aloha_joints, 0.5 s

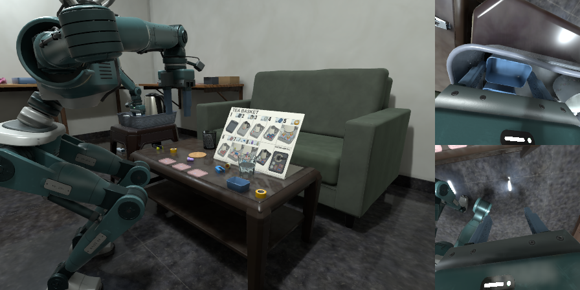R joints 92 63 -82 126 -84 97 24, 359 -239 722, 1 0 -100, 63 -78 0, 70. L joints 46 108 -98 74 124 -45 -8, 147 718 533, 4 3 -100, -64 77 0, 88. Torso joints 108. Base. Camera 322 -985 817, 20 94 -26, 98 -21 -1
[0.804, 1.877, -1.708, 1.295, 2.166, -0.785, -0.148, 0.80, 1.600, 1.101, -1.431, 2.204, -1.467, 1.694, 0.427, 0.64, 0.108, 0.000, 0.000, 0.000]

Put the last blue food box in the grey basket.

[0.794, 1.925, -1.645, 1.329, 2.133, -0.835, -0.123, 0.80, 1.600, 1.100, -1.431, 2.204, -1.466, 1.694, 0.427, 0.64, 0.108, 0.000, 0.000, 0.000]
